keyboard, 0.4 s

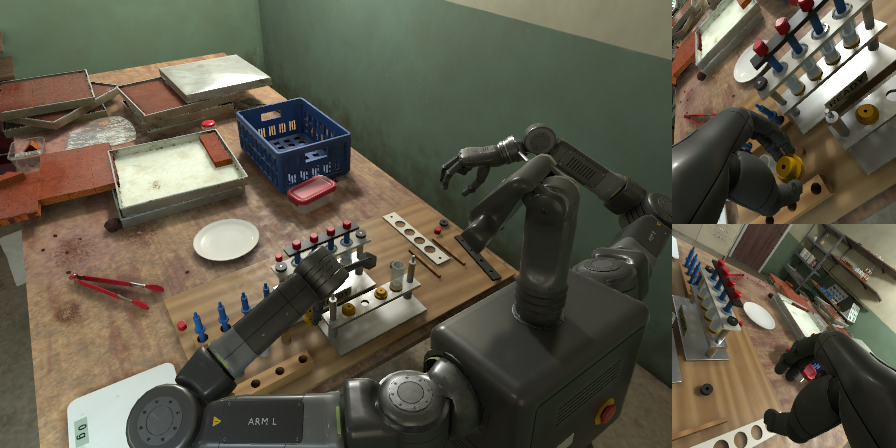R 314 616 930, -34 94 6, -92 -34 17, 40, tips 14 20 124, 24 75 126, 6 75 125, -10 40 66, -21 39 59. L -49 705 590, 3 100 -7, 46 -7 -89, 27, tips 15 -25 124, 24 -67 125, 6 -67 125, -10 -42 59, -21 -41 53. Base. Camera 886, 0 62 78, 100 -1 0

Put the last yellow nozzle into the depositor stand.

L> d60 r25 w57 e13 x14 thumb -1 7 2 index 1 -3 1 middle 0 -3 0 ring 0 -1 -1 little 0 -1 -1
